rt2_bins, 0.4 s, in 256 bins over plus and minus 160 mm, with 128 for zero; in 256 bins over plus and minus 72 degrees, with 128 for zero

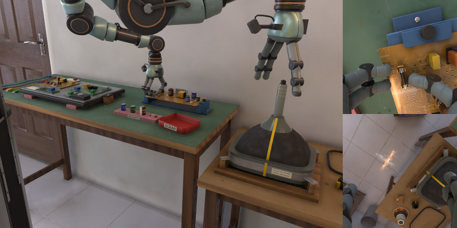R 603 -145 270, 0 0 -100, 0 100 0, 126, tips 0 -75 146, 12 74 147, -12 74 147. L 396 502 51, 0 0 -100, 81 59 0, 22, tips 0 20 129, 12 -19 131, -12 -19 131. Base. Camera 264 -701 408, 16 92 -35, 99 -16 2

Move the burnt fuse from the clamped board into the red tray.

0 128 128 128 128 128 128 0 128 128 128 128 128 128 128 128 128 128 128 124 128 128 128 214 128 126 128 128 130 128 128 130 128 128 128 128
